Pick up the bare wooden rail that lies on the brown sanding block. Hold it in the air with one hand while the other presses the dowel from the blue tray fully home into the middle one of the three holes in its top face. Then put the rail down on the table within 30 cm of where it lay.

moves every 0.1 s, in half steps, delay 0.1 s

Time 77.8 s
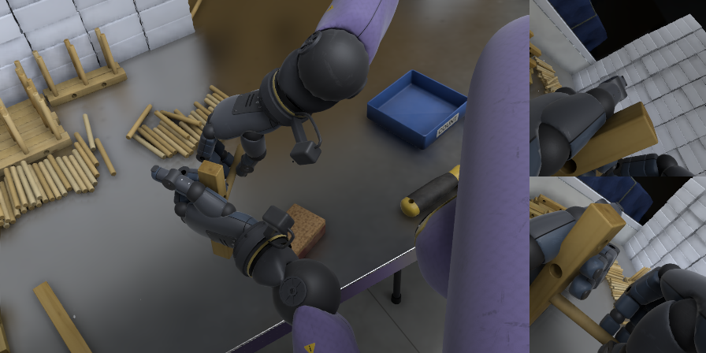C548 R477635377484598507405483526004t517530605i526549606m507549606e543589435 L471627372493478597599484504000t559419566i526475563m507475563e520654264

R513500492498522503500
R513500489499522502500
R508498489497514500500
R501498488
R498498489500502500500
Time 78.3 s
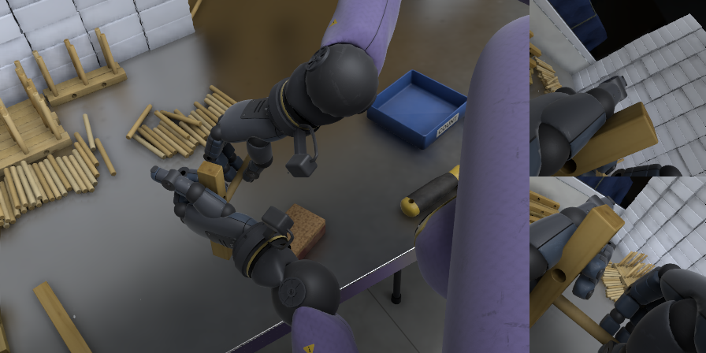C548 R479636375484598507410482539004t516530605i526549606m507550606e540590432 L471627372493478597599484503000t559419566i526475563m507475563e520654264

R499498487
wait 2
Li500500490
hold
Rt505522491i500484492m500491496
R502496497t504518493i500487493m500493497 Lm500499490
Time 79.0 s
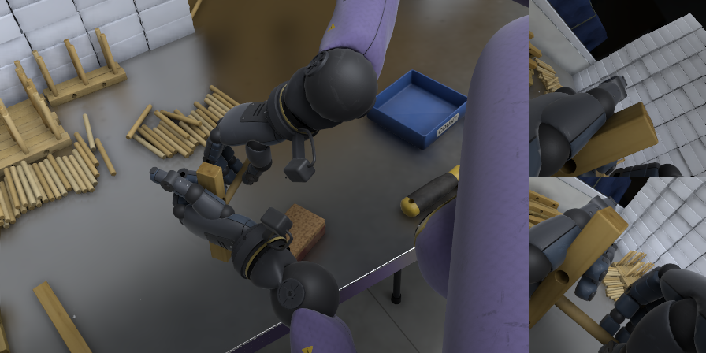C548 R479636375484598508410482540004t516530605i526549606m507550606e538591431 L470628372493478597599485503000t559419566i526475563m507475563e519654263

R503496502t503513496i500491496m500495498
R503496502t500505499i500497499m500498500
R505498504t499499500i500501500m500501500
R506498509t499498500i500503500m500503500e511492508
R510498517t500496499i500505499m500505499
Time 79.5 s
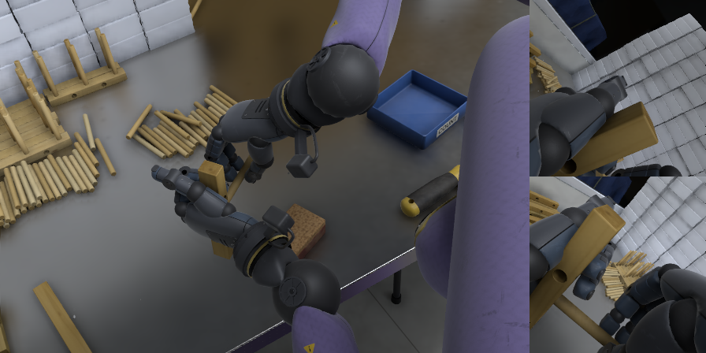C548 R480636376484598507410482540008t516527606i526551607m507551607e540590433 L471627372493478597599484503000t559419566i526475563m507475563e520654264

R515496533t500493500i500508500m500508500
R522498545i500506500m500506500
R524498549t500497500
R521496542
R516496529
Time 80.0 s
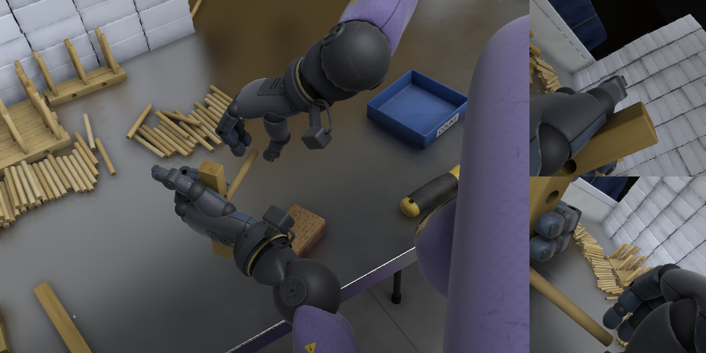C548 R484636387484598507410482540021t516522605i526559606m507559606e554589439 L471627372493478597599484504000t559419566i526475563m507475563e520654264

R511498515
R513506502
R519512494
R516508492
hold
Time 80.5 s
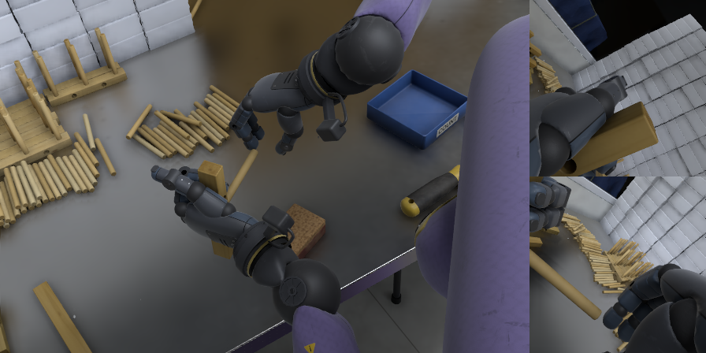C548 R488638389484598508410482540021t516522605i526559606m507559606e558590441 L471627372493478597599484504000t559419566i526475563m507475563e520654264

hold
Rt500504500i500495500m500495500
R501498498
Ri500495500m500495500
Rt500503500i500495500m500495500
Rt500503500i500495500m500495500
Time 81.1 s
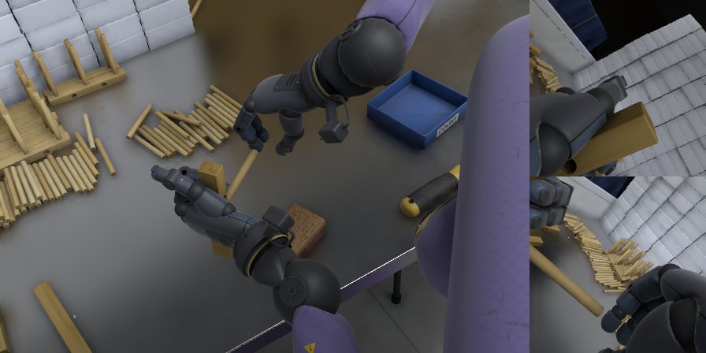C548 R488638389484598508410482540012t517526605i526553606m507553606e557590441 L471627372493478597599484504000t559419566i526475563m507475563e520654264

Ri500495500m500495500
Rt500503500i500495500m500495500
Rt500503500i500495500m500495500
Rt500503500i500496500m500496500
Rt500503500
